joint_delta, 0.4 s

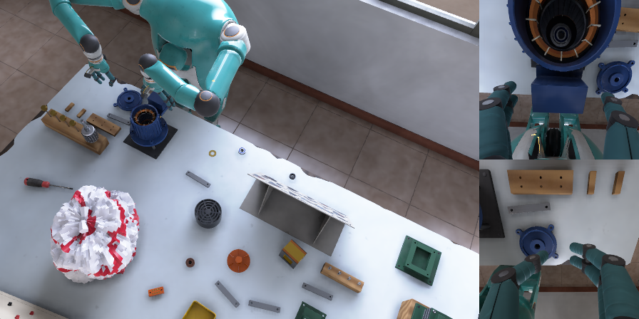R joints 68 86 -59 137 -92 83 -25, 319 -266 148, 0 -1 -100, 5 -100 0, 32, tips 0 -25 145, 12 24 147, -12 24 147. L joints 99 37 -76 123 -89 85 18, 296 -1 171, -2 -2 -100, 1 -100 2, 126, tips 0 75 146, 12 -73 147, -12 -73 147. Torso joints 468. Base. Camera 1022 740 1529, -42 -19 -89, -48 88 4

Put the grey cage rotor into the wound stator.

R530458505446515531488501t500499500i500500500m500500500 L527513533500547520496480t500486500i500514500m500513500 B500500500
